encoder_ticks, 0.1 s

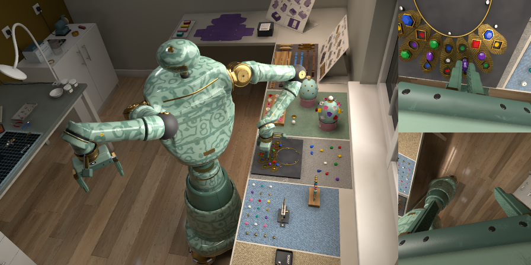R joints 118 -14 68 91 -1 154 27, 362 -448 585, 0 0 -100, 0 -100 0, 110. L joints 24 74 -85 132 48 -73 140, 162 302 52, -1 0 -100, 71 -70 0, 11. Torso joints 407. Base. Camera 1184 -343 1397, -70 21 -68, 43 89 -16
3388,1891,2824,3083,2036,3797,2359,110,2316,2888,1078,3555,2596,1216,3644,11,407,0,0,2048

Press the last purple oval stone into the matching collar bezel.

3388,1891,2824,3084,2036,3797,2359,110,2309,2870,1071,3529,2572,1228,3606,0,407,0,0,2048
